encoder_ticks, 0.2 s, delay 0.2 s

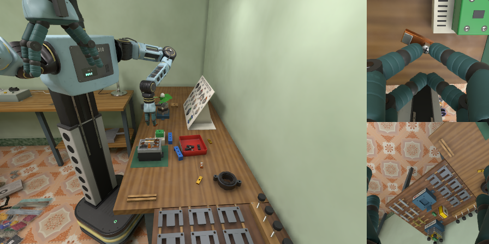R joints 135 61 -99 100 -62 115 144, 400 -298 507, 0 0 -100, 18 98 0, 112, tips 19 -66 131, 19 66 131, -19 66 132, -19 -66 131. L joints 79 60 -121 139 -129 68 28, 269 176 89, 4 -3 -100, 49 -87 5, 5, tips 19 8 132, 19 -13 131, -19 -7 130, -19 5 130. Torso joints 790. Base. Camera 806 -546 582, -36 80 -48, 90 43 3
3584,2745,917,3183,1337,3361,3681,112,19,-66,131,19,66,131,-19,66,132,-19,-66,131,2943,2726,672,3628,579,2817,2371,5,19,8,132,19,-13,131,-19,-7,130,-19,5,130,790,0,0,2048

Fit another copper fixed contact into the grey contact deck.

3584,2746,917,3185,1338,3362,3681,112,19,-66,132,19,66,131,-19,66,132,-19,-65,131,3034,2537,712,3574,721,2753,1945,0,19,-1,128,19,-1,127,-19,1,127,-19,-3,127,790,0,0,2048
